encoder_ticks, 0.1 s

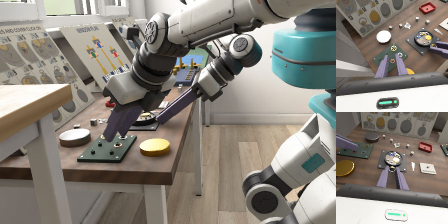R joints 91 -14 -122 106 -139 94 -44, 433 61 19, 79 -5 -62, -7 -100 0, 24. L joints 81 69 -100 116 -115 37 21, 516 219 41, 52 -38 -76, -59 -81 0, 25. Torso joints 228. Base. Camera 337 804 272, 11 -95 -31, -99 -9 -6
3085,1893,658,3255,471,3120,1548,24,2972,2833,910,3372,740,2463,2286,25,228,0,0,2048

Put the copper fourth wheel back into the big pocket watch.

3085,1893,658,3255,471,3120,1548,14,2960,2829,908,3366,726,2453,2292,9,228,0,0,2048
